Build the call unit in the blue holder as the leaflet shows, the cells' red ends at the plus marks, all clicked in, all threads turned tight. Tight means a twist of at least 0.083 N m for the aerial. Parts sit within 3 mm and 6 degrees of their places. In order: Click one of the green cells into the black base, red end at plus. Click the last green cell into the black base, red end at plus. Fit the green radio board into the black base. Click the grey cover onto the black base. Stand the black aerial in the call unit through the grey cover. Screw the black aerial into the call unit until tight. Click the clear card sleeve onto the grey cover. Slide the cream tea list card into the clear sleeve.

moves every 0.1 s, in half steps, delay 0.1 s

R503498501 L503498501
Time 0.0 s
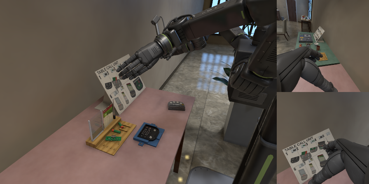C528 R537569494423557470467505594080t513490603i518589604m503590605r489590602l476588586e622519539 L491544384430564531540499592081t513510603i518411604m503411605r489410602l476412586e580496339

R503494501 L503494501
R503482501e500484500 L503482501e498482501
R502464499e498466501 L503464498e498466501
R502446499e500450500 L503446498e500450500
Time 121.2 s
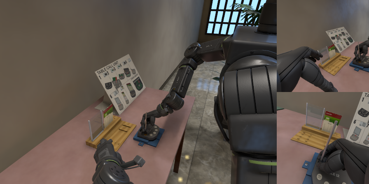C528 R510639417474590464419500559005t512530604i520547606m505549605r492535547l482535543e576559472 L482609353523579558558536427081t513510603i518411604m503411605r489410602l476412586e546599273

hold
hold
hold
hold
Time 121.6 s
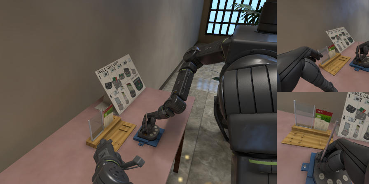C528 R510639416469590469429500571005t512530604i520547606m505549605r492536547l482535542e575563469 L482609353523578558558536427081t513510603i518411604m503411605r489410602l476412586e546599273

Rt501511496i499494498m500494497
Rt500504499i500498499m500498499
R503500501t500499500i500501500m500501500
Rt500499500m500501500
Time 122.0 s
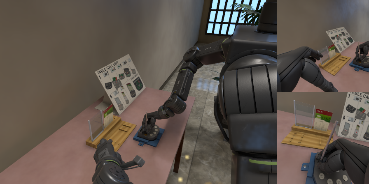C528 R510639416469590469430500571006t512530604i520548606m505549605r492536547l482535542e575563469 L482609353523578558558536427081t513510603i518411604m503411605r489410602l476412586e546599273

R502500499t500498500i499502500m500502500
Rt500498500i499502500m500503500
Rt500495500i500506500m500505500r500499501l500500501
Rt500497500i500505499m500503500r500498503l500499503
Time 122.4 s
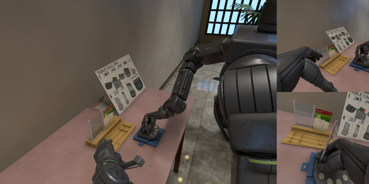C528 R510639416469590469430500571011t512527605i520551606m505552605r492536547l482535542e575563469 L482609353523578558558536427081t513510603i518411604m503411605r489410602l476412586e546599273

Ri500503499r500499505l500499505
Rt501500500r500499504l500499504
hold
Rr500501503l500500501
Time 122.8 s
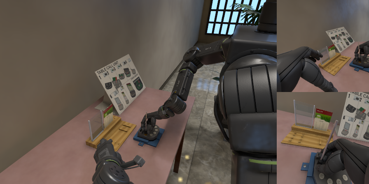C528 R510639416469590469430500571017t512525605i520555605m505554605r492534551l482533547e575563469 L482609353523578558558536427081t513510603i518411604m503411605r489410602l476412586e546599273

R502496499500496500500r500501503l500500501
R501496502500470500500l500500501
R498496504500442500500r500499502l501499502e514456524
R496496505498420501500
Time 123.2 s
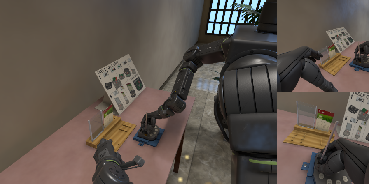C528 R510639416472590467424500565017t513525605i520555605m505554605r492535554l481533548e575562470 L482609353523578558558536427081t513510603i518411604m503411605r489410602l476412586e546599273

R496496505498412501500l501500501e499436523
R498496504498408501500l500500501
R497496502500408500500
R497498502500406500500
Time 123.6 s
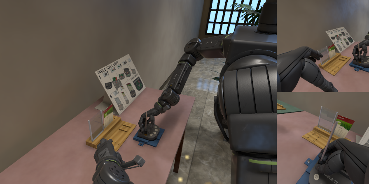C528 R510638417491590457402500521017t513525605i520555605m505554605r492534555l482533550e576553474 L482609353523579558558536427081t513510603i518411604m503411605r489410602l476412586e546599273

R495498503500408500500
R496498500500408500500
R496496500500408500500
R496496498500408500500e436494468
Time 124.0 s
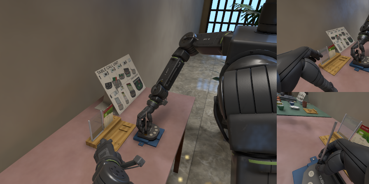C528 R510639417513590458405500469017t513525605i520555605m505554605r492534555l482533550e568546472 L482609353523579558558536427081t513510603i518411604m503411605r489410602l476412586e546599273

R496496498500408500500e437510462
R498498497502408499500e442524459
R498498497502408499500e447534456
R500500496501408497500
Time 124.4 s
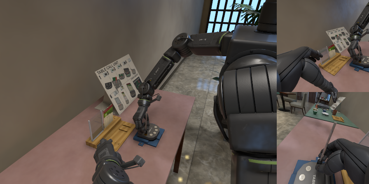C528 R509638417532590471434500425017t513525605i520555605m505554605r492534555l482533550e558546467 L482609353523579558558536427081t513510603i518411604m503411605r489410602l476412586e546599273

R500500496501408497500
R499500494499410498500
R501500493500414500500
R501498495500438500500
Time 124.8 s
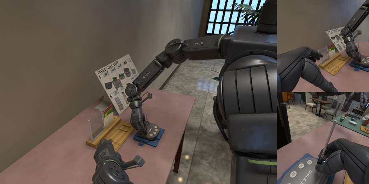C528 R509639417543590491480500402017t513525605i520555605m505554605r492534555l482533550e548552457 L482609353523579558558536427081t513510603i518411604m503411605r489410602l476412586e546599273

hold
hold
hold
hold
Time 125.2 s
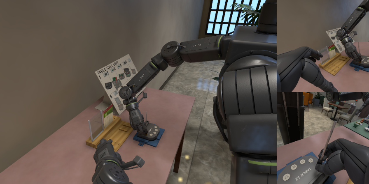C528 R509638417544590501501500400017t513525605i520555605m505554605r492534555l482533550e542553451 L482609352523578558558536427081t513510603i518411604m503411605r489410602l476412586e546599273

R502500499500500500500
hold
hold
Rt500505500i500496500m501495500
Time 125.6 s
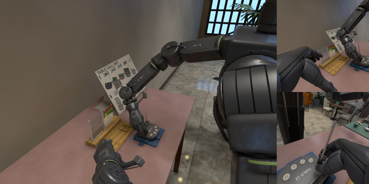C528 R509639417544590501501500400017t513525605i520555605m505554605r492534555l482533550e542553451 L482609353523578558558536427081t513510603i518411604m503411605r489410602l476412586e546599273

hold
Rt500505500m500495500
Rt500505500i500496500m500494500
Rt500500499i500496500m500499499
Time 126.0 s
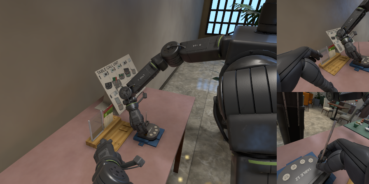C528 R509639417544590501501500400009t513529605i520551605m505550606r492534555l482533550e542553451 L482609353523578558558536427081t513510603i518411604m503411605r489410602l476412586e546599273

Rt500502499i501500500m500498499
Rt501508498i500498499m499496498r500500499l500500499
Rt501514496i499496498m499493497r500500497l501500498
Rt501512496m500494497
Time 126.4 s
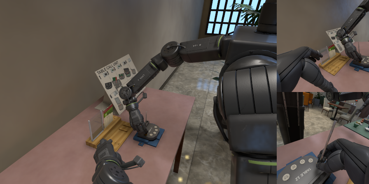C528 R509639417544590501501500400007t513530605i520550605m505549606r492534555l482533550e542553451 L482609353523578558558536427081t513510603i518411604m503411605r489410602l476412586e546599273

Ri499495498m500493497l501500498
Rr500500498l501500498
Rr500500498
Rr500500498l500500498
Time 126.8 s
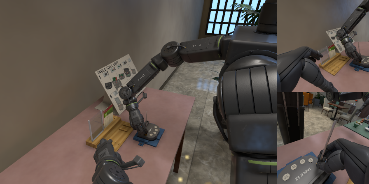C528 R509639417544590501501500400006t513530604i520550605m505549606r492533552l483533547e542553451 L482609353523578558558536427081t513510603i518411604m503411605r489410602l476412586e546599273

hold
R503500501500516500500r500500498l500500498
R504502502500544500500
R505502504500570500500
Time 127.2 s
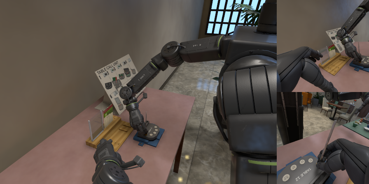C528 R509639417544590499497500400006t513530604i520550605m505549606r492533550l482533545e542553451 L482609352523578558558536427081t513510603i518411604m503411605r489410602l476412586e546599273

R507502508500584500500t502512496r500501498l500501499
R507500508500590500500t502513496i499495499
R507500505500592500500t502515495i499494498m499492496
R507500505500592500500r499501499l500501499
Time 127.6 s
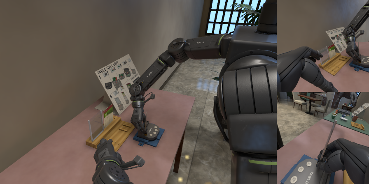C528 R509639417539590480453500412006t513531604i520550605m505549606r492534548l482534544e552551461 L482609353523578558558536427081t513510603i518411604m503411605r489410602l476412586e546599273

R507500505500594500500
R509502504500594500500i498494498m500491496
R508502502500592500500r500501499l500501499
R510502501500592500500
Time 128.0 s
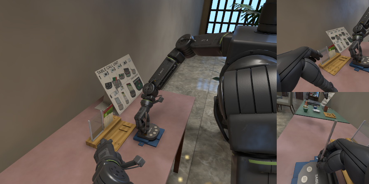C528 R509639417523590463414500448006t513531604i520550605m505549605r491535547l482534543e563548470 L482609353523578558558536427081t513510603i518411604m503411605r489410602l476412586e546599273

R510500501500592500500
R509500500500592500500
R510500497500592500500e536532507
R510500497500592500500e548558503
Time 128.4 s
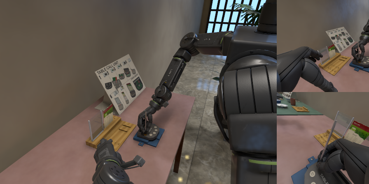C528 R509639417501590456400500498006t512531604i519550605m505549606r492535547l482535542e569546473 L482609353523578558558536427081t513510603i518411604m503411605r489410602l476412586e546599273

R511502496500592500500e544570496
R511502496499592498500e524572486
R510502497500592500500e505570476
R507502496500576500500e491560473
